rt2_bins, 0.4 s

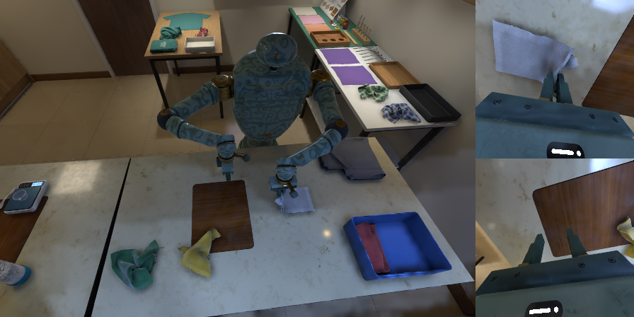R 459 -241 150, 0 0 -100, 100 1 0, 44. L 562 -8 113, 1 4 -100, 3 -100 -4, 8. Base. Camera 1016 -236 981, -61 5 -79, 8 100 -1

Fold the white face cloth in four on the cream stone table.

0 128 128 128 128 128 128 153 127 146 134 120 127 127 237 128 128 128
